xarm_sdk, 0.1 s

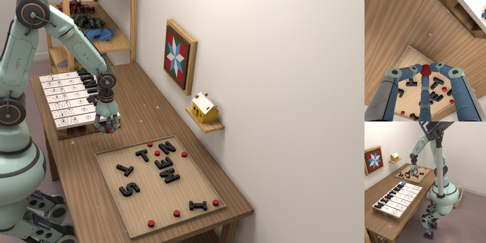R 321 -53 126, 0 -1 -100, 100 9 0, 18, tips 0 -16 146, 16 9 147, -15 8 146. Base. Camera -41 -1250 1077, 42 70 -58, 88 -46 9
arm.set_servo_cartesian([320.6, -53.4, 126.0, 179.8, 0.6, 95.3])
arm.set_gripper_position(109)
arm.move_thumb(0.0, -16.0, 146.1)
arm.move_index(16.2, 9.0, 146.7)
arm.move_middle(-14.6, 8.4, 146.1)
base.move(0.0, 0.0, 0.0)

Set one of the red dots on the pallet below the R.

arm.set_servo_cartesian([311.5, 6.5, 132.0, 180.1, -0.1, 97.5])
arm.set_gripper_position(20)
arm.move_thumb(0.0, -8.6, 142.7)
arm.move_index(5.0, 2.4, 141.5)
arm.move_middle(-4.4, 2.9, 140.7)
